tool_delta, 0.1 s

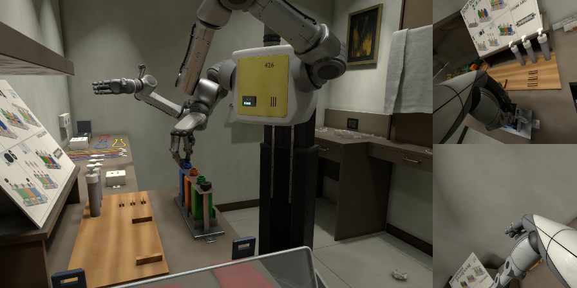R -445 -14 1214, -1 3 -100, -100 9 1, 104, tips 9 -10 133, 25 112 135, 7 113 135, -11 113 131. L -105 220 874, 0 100 0, 57 0 82, 18, tips 16 -33 134, 25 -65 135, 7 -69 135, -12 -47 60. Base. Camera 361, 0 20 98, 100 1 0

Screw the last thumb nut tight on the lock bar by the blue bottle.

R500500500500500500500 L498501500500500558485t499481493i499506498m500509496r500501500 B500500500
